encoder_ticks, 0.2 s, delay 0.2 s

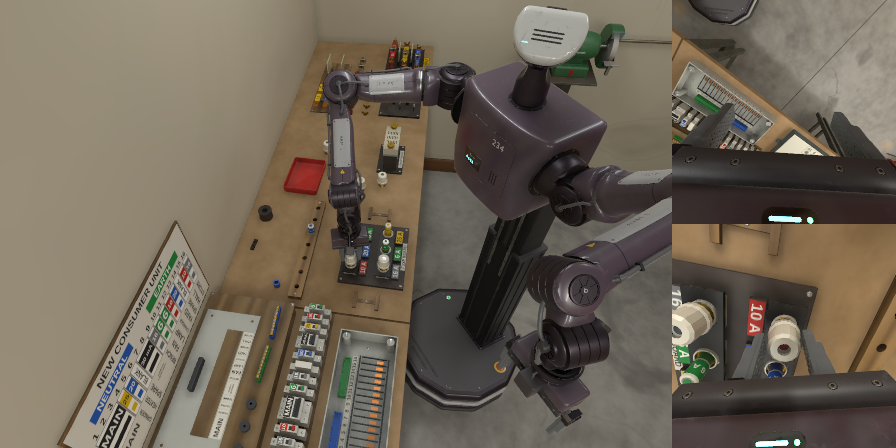R joints 90 33 -126 100 -54 -6 -95, 427 -159 80, 0 0 -100, 94 -35 0, 41. L joints -3 139 -3 97 -74 48 104, 403 482 470, 0 0 -100, 0 100 0, 110. Torso joints 924. Base. Camera 771 594 1249, -24 -59 -77, -90 43 -5
3068,2425,618,3188,1431,1976,972,41,2014,3629,2009,3149,1202,2589,3226,110,924,0,0,2048

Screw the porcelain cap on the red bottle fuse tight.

3069,2422,618,3185,1430,1979,962,1,2014,3629,2009,3149,1202,2589,3226,110,924,0,0,2048
